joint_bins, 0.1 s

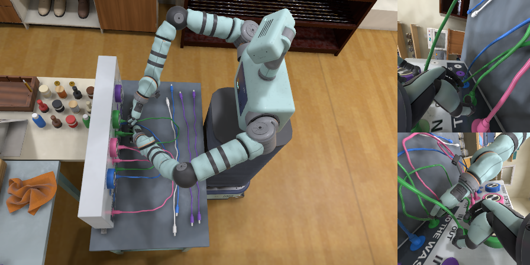R joints 104 30 -120 89 23 -15 57, 555 25 181, 58 -4 -82, 6 100 0, 14, tips 14 20 91, 14 58 92, 5 36 62. L joints 74 41 -102 82 -10 -3 52, 556 62 80, 58 -8 -81, 0 99 -10, 14, tips 14 -20 90, 14 -58 91, 5 -37 62. Torso joints 326. Base. Camera 413 653 1382, -13 -42 -90, -99 5 12

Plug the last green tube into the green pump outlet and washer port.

131 133 130 143 136 108 137 45 128 128 128 128 128 128 128 128 128 135 142 124 147 131 124 129 46 128 128 128 128 128 128 128 128 128 128 128 128 128
